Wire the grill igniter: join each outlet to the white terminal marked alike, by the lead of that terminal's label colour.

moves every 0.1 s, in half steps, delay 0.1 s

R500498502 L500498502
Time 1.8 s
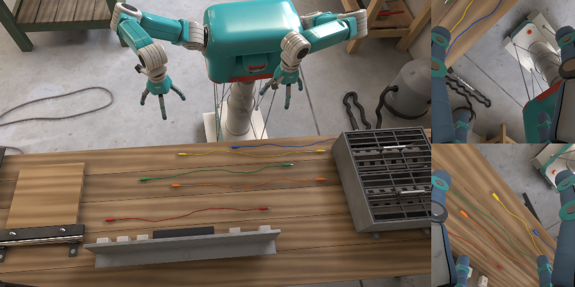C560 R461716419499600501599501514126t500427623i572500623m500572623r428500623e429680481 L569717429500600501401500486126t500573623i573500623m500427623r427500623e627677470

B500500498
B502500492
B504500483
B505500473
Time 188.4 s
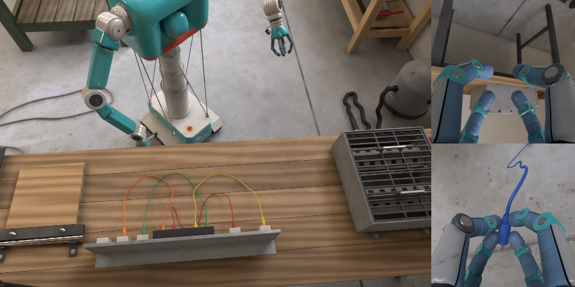C560 R411884454500600500487500401014t500488622i516500623m500516622r486500621e373770464 L592764526533577445532546583032t500523623i523500623m500477623r477500623e580715626

hold
hold
hold
hold
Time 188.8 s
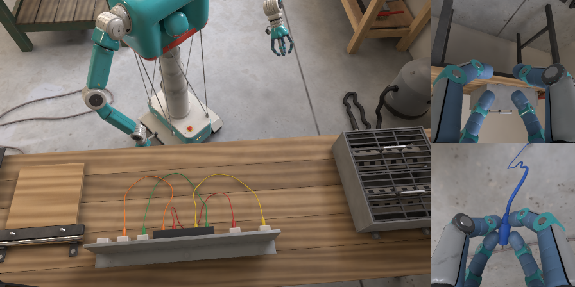C560 R411884454500600500487500401014t500488622i516500623m500516622r486500621e373770464 L592764526533577445532546583032t500523623i523500623m500477623r477500623e580715626

hold
hold
hold
hold
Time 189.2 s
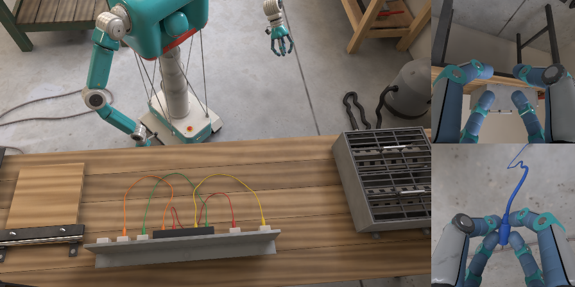C560 R411884454500600500487500401014t500488622i516500623m500516622r486500621e373770464 L592764526533577445532546583032t500523623i523500623m500477623r477500623e580715626

E500497
E499479
E497449
E494416
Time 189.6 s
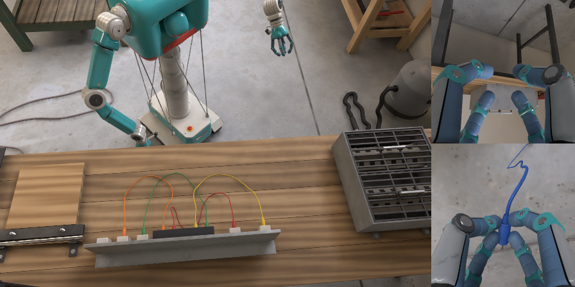C560 R411884454500600500487500401014t500488622i516500623m500516622r486500621e373770464 L592764526533577445532546583032t500523623i523500623m500477623r477500623e580714626

E492390
E492379
E493387
E494411
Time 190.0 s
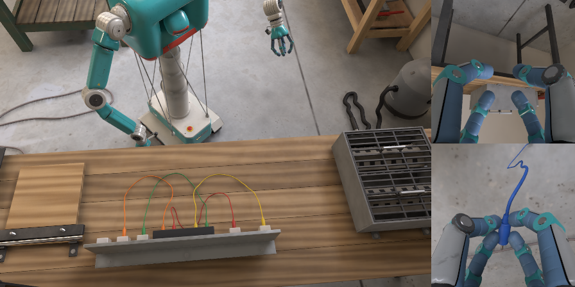C560 R411884454500600500487500401014t500488622i516500623m500516622r486500621e373770464 L592764526533577445532546583032t500523623i523500623m500477623r477500623e580714626

E496446
hold
hold
hold
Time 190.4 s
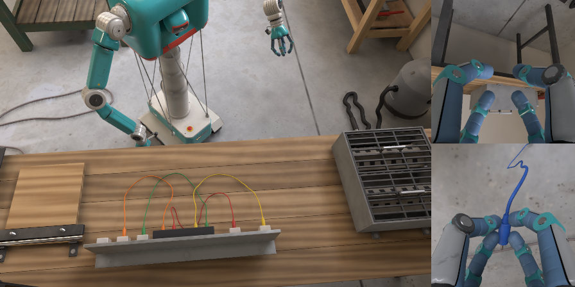C560 R411884454500600500487500401014t500488622i516500623m500516622r486500621e373770464 L592764526533577445532546583032t500523623i523500623m500477623r477500623e580714626

hold
hold
hold
R505480499498498499500
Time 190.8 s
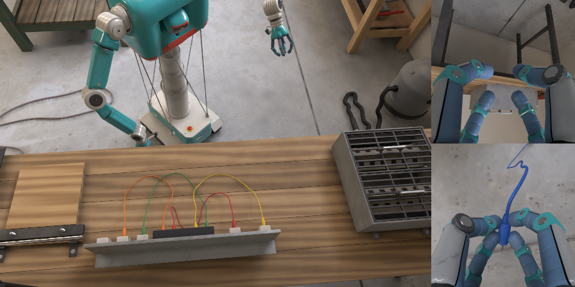C560 R411884454500600500487500401014t500488622i516500623m500516622r486500621e373770464 L592764526533577445532546583032t500523623i523500623m500477623r477500623e580714626

R513460498497494501500
R524434495498488503500
R533414494498484503500
R536400493496484502500
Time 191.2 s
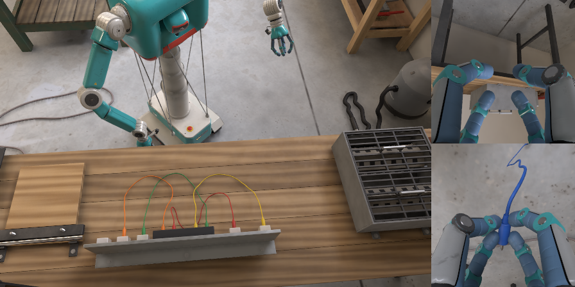C560 R415874453498600498494498400014t500488622i516500623m500516622r486500621e371765461 L592764526533576445532546583032t500523623i523500623m500477623r477500623e580714626

R538394494495484504500
R538394494495482504500t500508496i487500493m500487494r510500495
R538392494495482504500t500509495i485500492m500485493r512500494
R537392496494482506500t500510495i483500491m500484492r514500493
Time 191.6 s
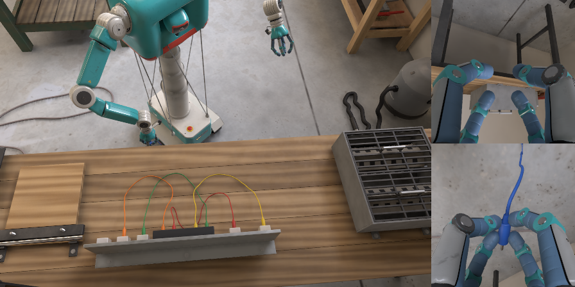C560 R423851452496600494507494400014t500489622i516500622m500516622r486500621e368754453 L592764526533576445532546583032t500523623i523500623m500477623r477500623e580714626

R536392498493482505500
R536392498491484504500m500484491
R535392499490484506500
R534392501492484507500
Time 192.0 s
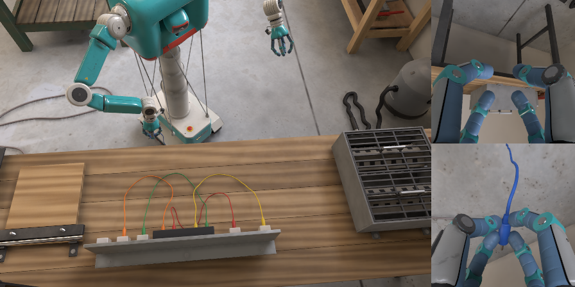C560 R431828451494599487520489403013t500489622i516500622m500516622r486500621e370743447 L592764526533576445532546583032t500523623i523500623m500477623r477500623e580714626

R532392500490482506500
R532392500490482506500
R532392500488484505500
R533390503486484504500
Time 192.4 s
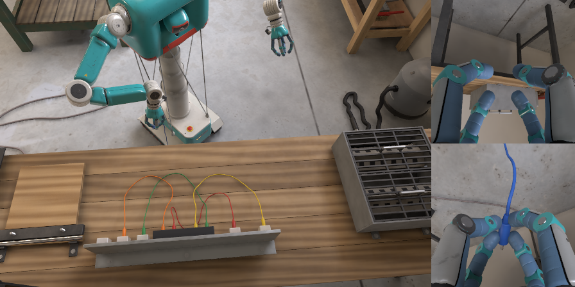C560 R438804450492597478533482407013t500489622i516500622m500516622r486500621e375735441 L592764526533576445532546583032t500523623i523500623m500477623r477500623e580714626

R530390503486484504500
R531392502486484504500
R531392502486484504500
R532392504486484504500e549440479
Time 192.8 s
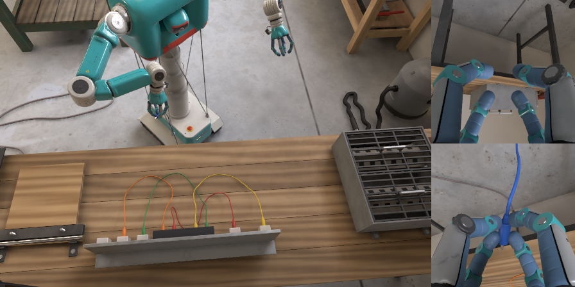C560 R444781450492594467545473415013t500489622i516500622m500516622r486500621e382726437 L592764526533576445532546583032t500523623i523500623m500477623r477500623e580714626

R532390504485484503500e552412481
R530390503484484500500e545396489
R529390502484484500500e537390500
R529390502482484499500t500506497i488500494m500489495r508500496e532390509
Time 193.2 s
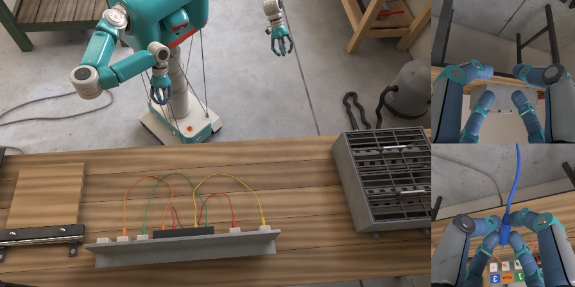C560 R451757451496589455555464425013t500489622i516500622m500516622r486500621e393709433 L592764526533576445532546583032t500523623i523500623m500477623r477500623e580714626

R530390503482484499500e525394517
R532388504483484497500e519400523
R530390503481484496500r509500496e512412528 L497498501
R529390502481482496500e504422530
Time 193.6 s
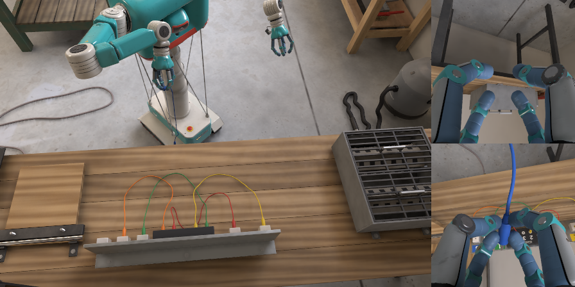C560 R458734451503583444563455437014t500489622i516500622m500516622r486500621e399686437 L592764526533576445532546583032t500523623i523500623m500477623r477500623e580714626

R528388504481484496500e497424533
R528388504481484494500e497436533
R528390504481482494500e493444533
R528392504481484494500e494450531
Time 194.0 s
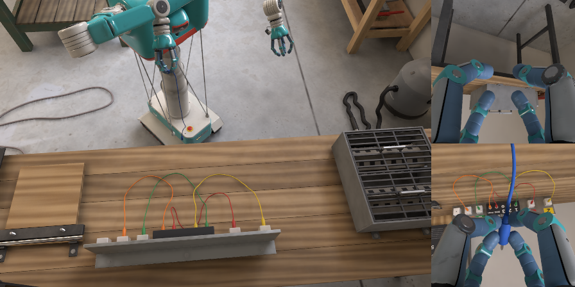C560 R465710451514573434568444453014t500489622i516500622m500516622r486500622e399670444 L592764526533577445532546583032t500523623i523500623m500477623r477500623e580715626

R526392503480484491500e497462526
R528390504481484489500e496472519
R526390503481484489500t500508495i486500493m500487493r511500494e496474519
R526392503479482488500t500509495i484500492m500485492r513500493e496476519
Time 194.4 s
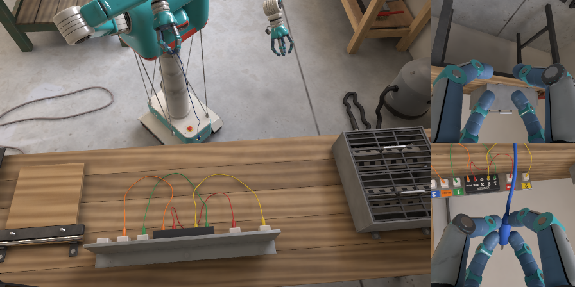C560 R471686452527562427569435470014t500489622i516500622m500516622r486500622e398661449 L592764525533576445532546583032t500523623i523500623m500477623r477500623e580714626

R528390504480482486500t500510494i483500491m500483491r514500492
R526390503480484486500
R526392503480484486500
R526394503483482486500
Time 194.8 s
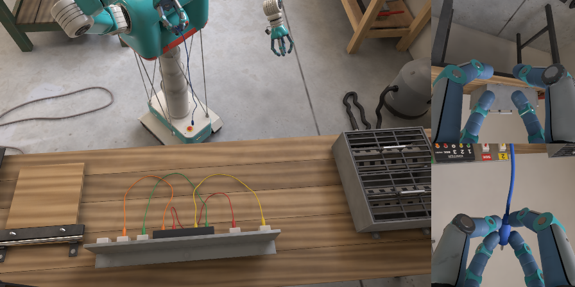C560 R477663452542548423565425489013t500489622i516500622m500516622r486500621e398656453 L592764526533576445532546583032t500523623i523500623m500477623r477500623e580714626

R526392503482482483500
R526392503483482481500
R525390505483482481500e503484515
R524396502483482481500e504484516
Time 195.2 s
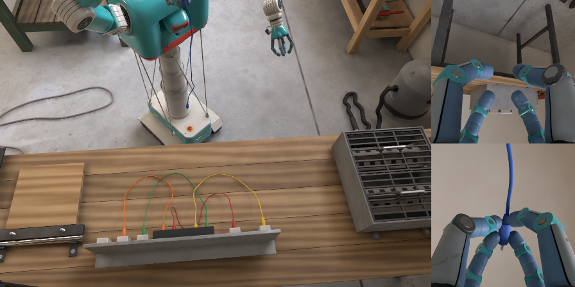C560 R484639453557532425556417507013t500489622i516500622m500516622r486500621e399653456 L592764525533577445532546583032t500523623i523500623m500477623r477500623e580714626

R521402503485484482500
R517426503489488487500
R512450502492492491500
R504474500
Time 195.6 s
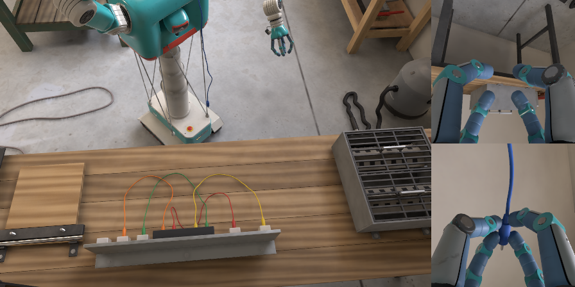C560 R489621453568519429545413520013t500489622i516500622m500516622r486500621e401650459 L592764526533577445532546583032t500523623i523500623m500477623r477500623e580714626

R499490502
Rt500508496i485500493m500486493r511500495
Rt500506497i488500494m500489495r508500496
hold
